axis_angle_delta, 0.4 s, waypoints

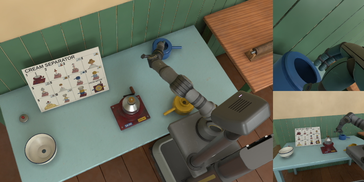R 632 4 826, 29 -32 -90, 60 -68 43, 38, tips 12 14 105, 18 65 105, 3 65 105. Base. Camera -139 610 2266, 36 -22 -91, -42 -90 5

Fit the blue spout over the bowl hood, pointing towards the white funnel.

position: -0.1 0.0 -1.9; rotation: -1.00 0.02 -0.01 0.7; gripper: 3.8; thumb: 0.0 0.0 0.0; index: 0.0 0.0 0.0; middle: 0.0 0.1 0.0
base: 0.0 0.0 0.0
